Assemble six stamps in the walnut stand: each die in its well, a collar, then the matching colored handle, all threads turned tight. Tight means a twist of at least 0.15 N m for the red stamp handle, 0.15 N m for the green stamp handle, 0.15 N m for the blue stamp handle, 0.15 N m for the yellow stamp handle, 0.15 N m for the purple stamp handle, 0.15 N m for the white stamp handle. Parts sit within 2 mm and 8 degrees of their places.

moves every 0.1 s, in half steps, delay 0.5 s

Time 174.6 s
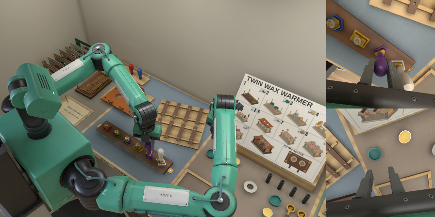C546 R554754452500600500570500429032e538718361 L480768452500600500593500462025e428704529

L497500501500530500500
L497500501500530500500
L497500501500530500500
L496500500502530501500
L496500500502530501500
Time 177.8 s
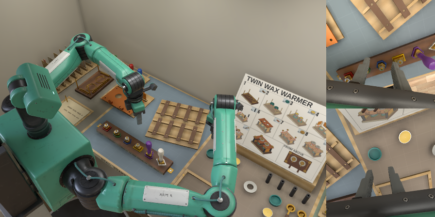C546 R554754452500600500570500429032e538718361 L465756487500600499539499408044e399705553

L454498600502484501500
L454500600500484500500e416508515
L453498598501484498500e418504509
L453498598503484499500
L453498598502484501500
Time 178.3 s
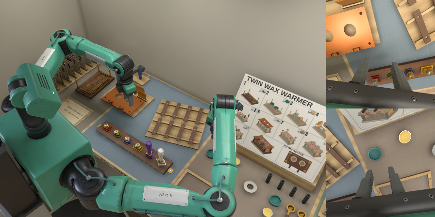C546 R554754452500600500570500429032e538718361 L453756515500600500552500415044e373707563

L455498598500484500500
L455498598500484500500
L453500598502484501500e450504496
L453498599502484501500e457502496
L455496598500484500500e460502495
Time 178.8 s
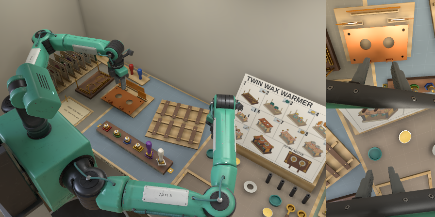C546 R553754452500600500570500429032e538718361 L441756543500600500565500424044e351709566

L455498598500484500500
L456498597502484501500
L454500596503484499500
L454500596503486499500
L453498598502486501500
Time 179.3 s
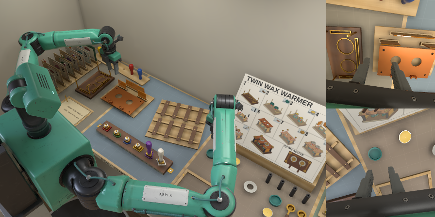C546 R553754452500600500570500429032e538718361 L429756571500600499576499435044e336711565

L455496598502486501500
L456498597500486500500
L458498593500486500500e517492502
L458500589503488499500
L462502582503488499500
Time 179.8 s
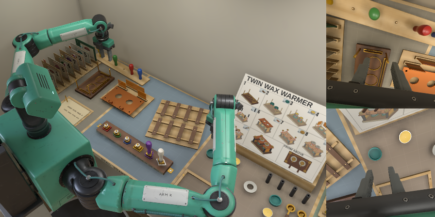C546 R553754452500600500570500429032e538718361 L417756598500600500584500446044e330713564

L467510571502490501500
L475516561502492501500
L481520549502494501500
L483524536502494501500
L489526521
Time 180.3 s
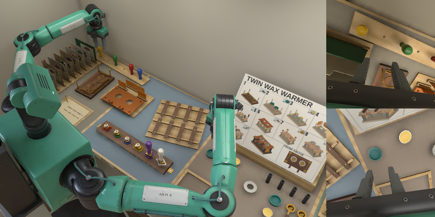C546 R553754452500600500570500429032e538718361 L405757624501600499590499457044e333712564

L494526511503498499500
L498514504
L499504497500498500500
hold
hold
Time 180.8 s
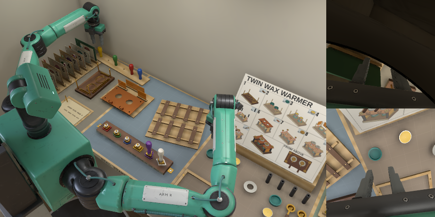C546 R553754452500600500570500429032e538718361 L400764637500600500593500463044e339714565

hold
L498496499
L499508497
L502532496
L503546499
L501542498
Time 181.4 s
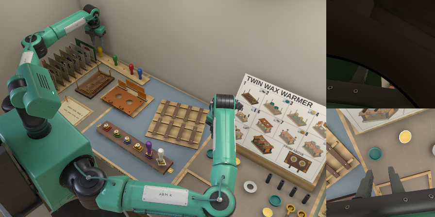C546 R553754452500600500570500429032e538718361 L400766637500600500593500464044e339715565

L501528498
L499510497
L499500497
L499496497500500500471
hold
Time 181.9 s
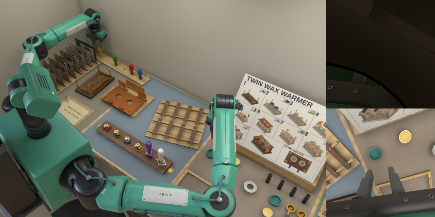C546 R553754452500600500570500429032e538718361 L400774637500600500593500464044e340719566

hold
L499498497
L499494497
L499472497500498500500
L500446496500496500500
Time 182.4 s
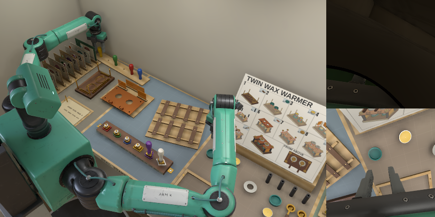C546 R553754452500600500570500429032e538718361 L400776637500600500593500464026e340719566

L506422480500486500500
L512408464500476500500
L520420440500472500500
L529444418500470500500
L534468405500470500500e475488496
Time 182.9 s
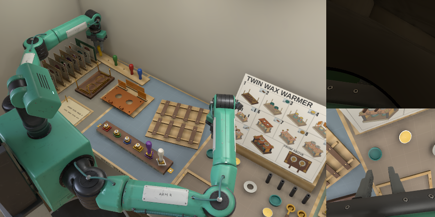C546 R553754452500600500570500429032e538718361 L400771637500600500594500465025e340717565

L537482400498468499500e479492496
L538494398498466499500e486498497
L540498397498466499500e492502498
L540500397498466499500e500502500
L539500396498464499500e506498501
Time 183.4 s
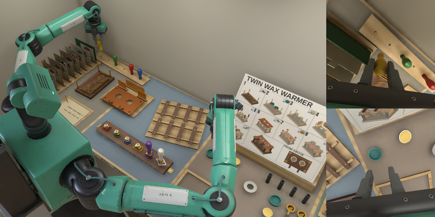C546 R553754452500600500570500429032e538718361 L407753620500600501600500491025e332711564

L539500399496464498500
L539500399496464498500
L539500401497464501500
L538500402497464501500
L537500404498464499500e536490505
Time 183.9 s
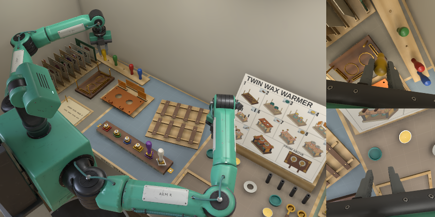C546 R553754452500600500570500429032e538718361 L417752592500600502597500524025e329710563

L535498403498464499500e538486504
L535498403498464499500
L537500404500462500500
L536498406500462500500
L536498406498464499500
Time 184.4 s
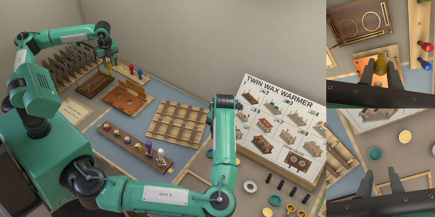C546 R553754452500600500570500429032e538718361 L428752565499600500583500556025e335709564

L536498406498464499500e564482499
L534498405498464499500e570482496
L535498403498464499500e573484493
L536500401498464499500e581482488
L536498401500464500500e585480484
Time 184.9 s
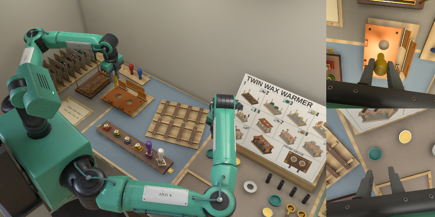C546 R554754452500600500570500429032e538718361 L438752539499600501559500581025e349706565

L537498400500464500500e587480480
L537498400498464499500e589478472
L537498400498464499500
L537500400498466499500
L537500400498466499500
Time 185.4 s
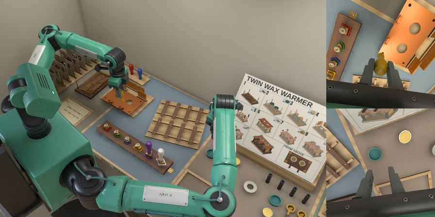C546 R554754452500600500570500429032e538718361 L448752512499600500528500596025e370700562

L536504401500468500500
L535512403500470500500
L530528412498472499500
L525542427498474499500
L514544456498480499500
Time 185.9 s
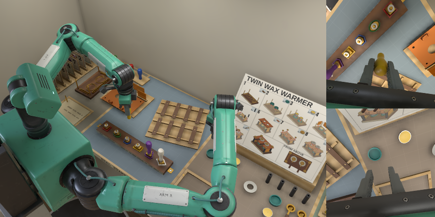C546 R554754452500600500570500429032e538718361 L459752484499600500495500600025e396694552

L506536480499488497500
L498522495501494498500
hold
hold
hold
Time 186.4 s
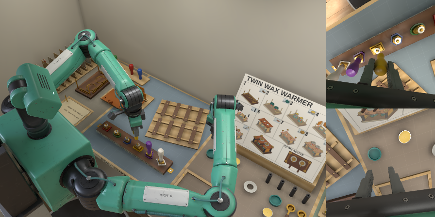C546 R554754452500600500570500429032e538718361 L467761463499600500470500595025e415695539

L499500502
L500504500
L498506499
L496506500
L496506500
L497506501
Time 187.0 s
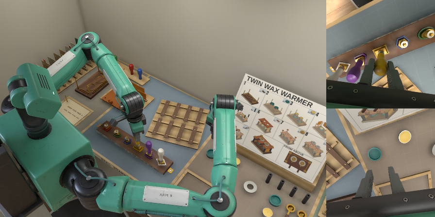C546 R554754452500600500570500429032e538718361 L467764462500600500468500595025e416696539

L497504501
hold
hold
L498500499500524500500
L497500501500552500500
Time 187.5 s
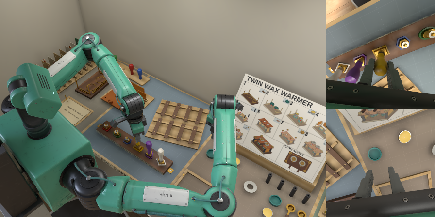C546 R554754452500600500570500429032e538718361 L467766462500600500468500595025e416697539

L496500500500576500500e501512503
L496500500500592500500
L496500500502600501500
L496500500502602501500
L497500501500602500500
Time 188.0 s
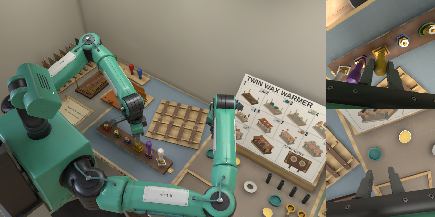C546 R554754452500600500570500429032e538718361 L467766462500600500486500599025e416698539

L496500503500602500500
L496500503501600498500
L497500501501600498500e503510499
L497500501503602499500
L499500502503602499500
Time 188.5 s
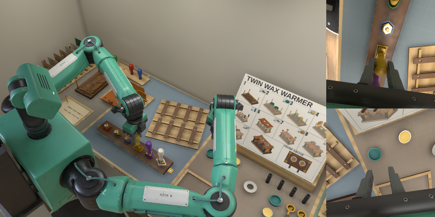C546 R554754452500600500570500429032e538718361 L467766462499600500572500570025e417703540

L499500502501602498500
L499500502500602500500
L499500502501602498500
L499500502501602498500
L499500502501602498500
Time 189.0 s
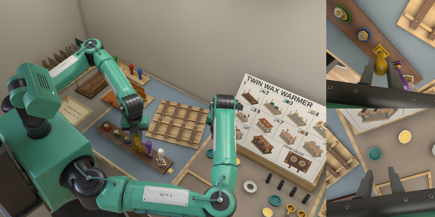C546 R554754452500600500570500429032e538718361 L467766462500600500598500480025e417706540

L500500500501602498500
L500500500501602498500e499504502
L500500500501602498500
L498500499501602498500
L498500499501598498500
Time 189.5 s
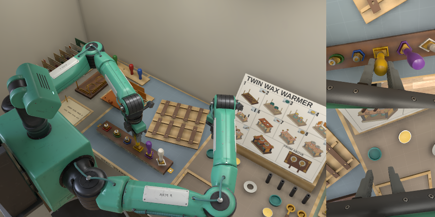C546 R554754452500600500570500429032e538718361 L467767462500600500538500408025e417711541

L498500499499580497500
L498500499499558497510
L498500499500532500500
L498500499500508500500
L498500499498478499500
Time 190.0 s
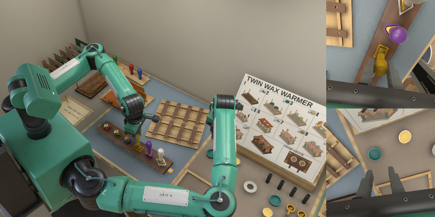C546 R554754452500600500570500429032e538718361 L467767462500600500446500416025e418712541

L497498501498448499500
L497498501500420500500
L496498498500402500500
L496498498500394500500
L497498501500392500500e497484501
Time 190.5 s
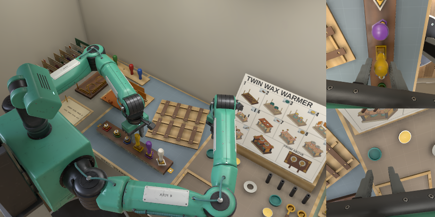C546 R554754452500600500570500429032e538718361 L467767462500600500430500429035e418714541

L497498501500390500500
L497498501500392500500
L498498499498392499500
L498498499498392499500
L497498501500392500500
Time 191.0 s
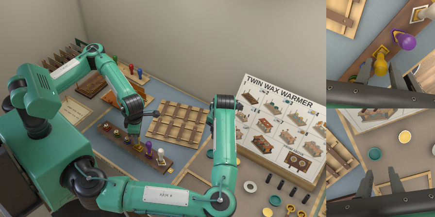C546 R554754452500600500570500429032e538718361 L467767462500600500513500401035e417711541

L497498501500390500500
L496500500498390499500
L496500500498392499500
L497498501500394500500e498480499
L498496499500392500500
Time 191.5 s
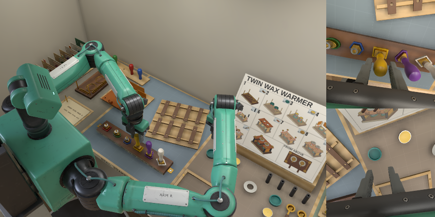C546 R554754452500600500570500429032e538718361 L467767462500600501592500460035e417708540

L496498498498392499500
L498500499498390499500
L497498501500390500500
L497498501499392502500
L496498498498392499500
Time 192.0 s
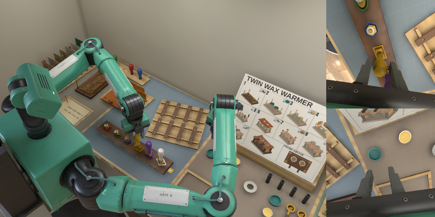C546 R554754452500600500570500429032e538718361 L467767462500600501581500559035e417703540

L498498499500392500500e497476496
L497498501500390500500
L497498501500392500500
L496498498498392499500
L498498499498390499500
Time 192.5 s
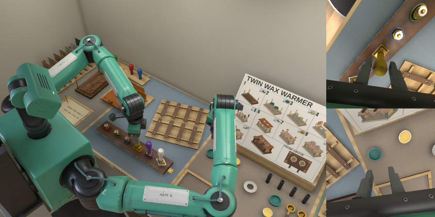C546 R554754452500600500570500429032e538718361 L467767462500600500490500600035e416699539

L497498501500392500500
L497498501499396502500
L496498498499414502500
L498498499500438500500e499482493
L497498501500468500500
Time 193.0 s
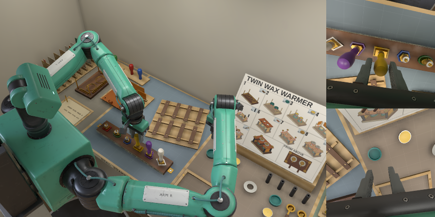C546 R554754452500600500570500429032e538718361 L467767462500600499409500541035e416693538

hold
hold
L498500499
L498500499501504498480
L496498498501526498500
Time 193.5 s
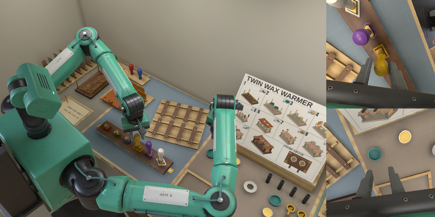C546 R554754452500600500570500429032e538718361 L467767462500600500403500474035e415687536

L496498500500552500500
L497498501500578500500
L497498501500598500500
L497498501500606500500
L497498501501608498500
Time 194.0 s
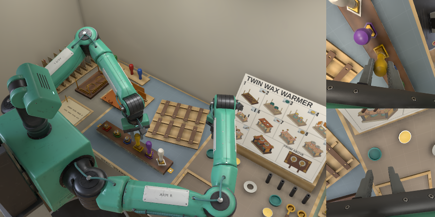C546 R554754452500600500570500429032e538718361 L467767462500600500401500487026e415688536

L497498501501606498500
L497498501501608498500
L497498501501608498500e504520502
L497498501501606498500
L497498501501608498500
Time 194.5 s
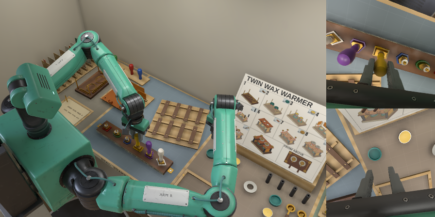C546 R554754452500600500570500429032e538718361 L467767462499600499425500566025e416695538

L499498502503608499500
L499500502503608499500
L497500501501606498500e502514501
L497498501501608498500
L497498501501608498500
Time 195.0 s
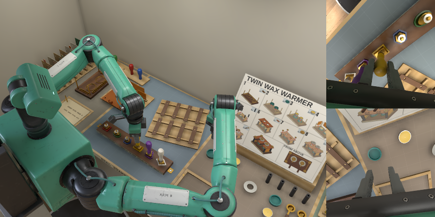C546 R554754452500600500570500429032e538718361 L467767462499600499517501598025e416701540

L499498502501608498500
L499498502503608499500
L499498502503608499500
L498500499501608498500
L498500499501608498500e503510499
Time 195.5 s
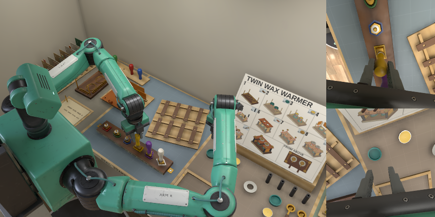C546 R554754452500600500570500429032e538718361 L467767462500600500593500536025e417705540

L497498501501608498500
L497498501501608498500
L497498501501608498500
L497500501503608499500
L497500501503608499500
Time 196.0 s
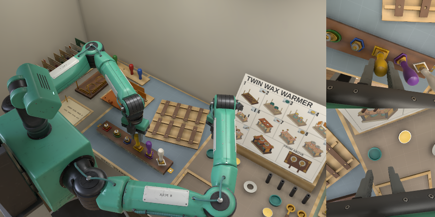C546 R554754452500600500570500429032e538718361 L467767462500600500578500438025e417709541

L497500501503608499500
L499500502501604498500
L499500502501586498500
L497500501501562498510
L497500501503534499500
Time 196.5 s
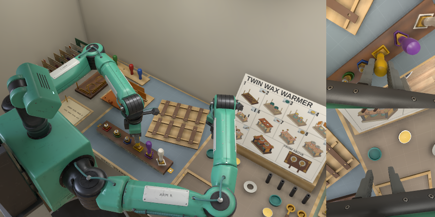C546 R554754452500600500570500429032e538718361 L467767462500600500487500401025e417712541

L498498499503508499500
L498498499500476500500e502490496
L498498499500448500500
L497498501500420500500
L496498500498402499500
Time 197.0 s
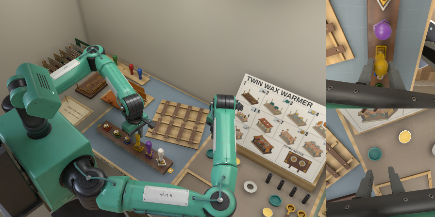C546 R554754452500600500570500429032e538718361 L467767463500600500426500432035e417715541

L497498501498394499500
L497498501500392500500
L498498499500392500500
L496498498500392500500
L496498500498392499500
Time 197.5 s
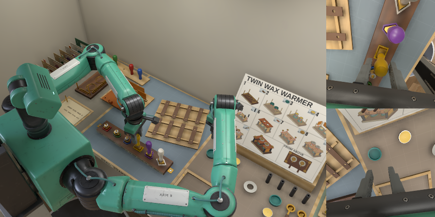C546 R554754452500600500570500429032e538718361 L467767462500600500484500401035e417712541

L497498501498392499500e498486499
L497498501498392499500
L498498499500390500500
L498500499499392502500
L498498499498392499500
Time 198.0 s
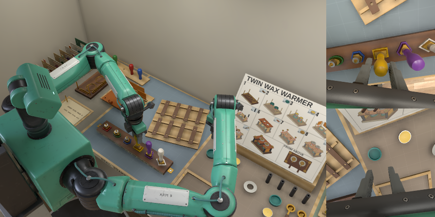C546 R554754452500600500570500429032e538718361 L467767462500600501570500429035e417710541

L496498500498390499500
L496498500500392500500e498484499
L497498501500392500500
L498498499500392500500
L498498499500392500500
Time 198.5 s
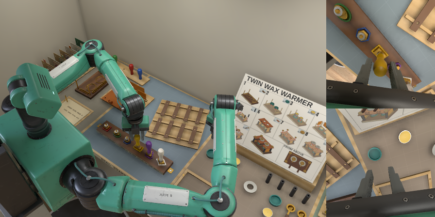C546 R554754452500600500570500429032e538718361 L467767462500600500597500524035e417706540

L497498501498390499500
L496498500498392499500e497482496
L496498500500392500500
L498498499500392500500
L498500499500392500500
